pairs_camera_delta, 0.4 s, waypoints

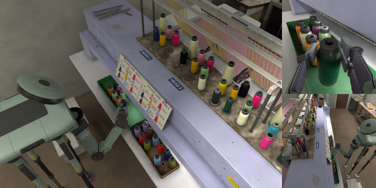R -136 64 1867, -1 -56 83, 100 -7 -3, 45. Base. Camera 1561, -7 -66 -75

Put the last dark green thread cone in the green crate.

position x=+11 y=-15 z=+45 rotation rx=-0.7 ry=+0.1 rz=+0.2 grip=-25 | base forward=+0 left=+0 turn_left=+0.0
